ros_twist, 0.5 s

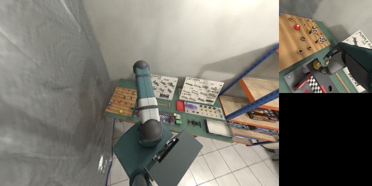R 392 -195 125, 0 0 -100, 84 -54 0, 16, tips 14 24 124, 15 69 125, 6 43 74. Base. Camera -4 125 1053, 45 -38 -81, -65 -76 0

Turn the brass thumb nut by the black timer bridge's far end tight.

twist: {linear: {x: -0.006, y: 0.094, z: -0.001}, angular: {x: -0.01, y: 0.00, z: 0.21}}
gripper: {position: 0.014}
thumb: {thumb_x: 0.006, thumb_y: 0.004, thumb_z: -0.001}
index: {index_x: 0.001, index_y: 0.004, index_z: 0.001}
middle: {middle_x: 0.000, middle_y: 0.000, middle_z: 0.000}
cmd_vel: {linear: {x: 0.000, y: 0.000}, angular: {z: 0.000}}
